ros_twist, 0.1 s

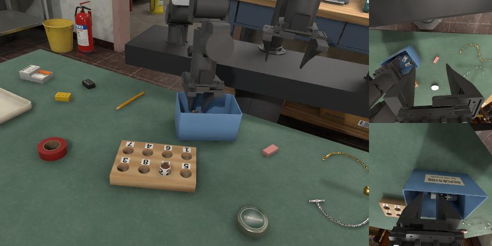R 315 -160 795, 20 8 -98, -38 93 0, 30. L 266 19 943, 6 0 -100, 1 100 0, 75. Camera 935 -43 1176, -80 -18 -57, -29 95 10

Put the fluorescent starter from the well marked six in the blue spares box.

right_twist: {linear: {x: 0.008, y: 0.004, z: 0.185}, angular: {x: 0.02, y: -0.04, z: 0.00}}
right_gripper: {position: 0.029}
left_twist: {linear: {x: 0.000, y: 0.000, z: 0.000}, angular: {x: 0.00, y: 0.00, z: 0.00}}
left_gripper: {position: 0.075}
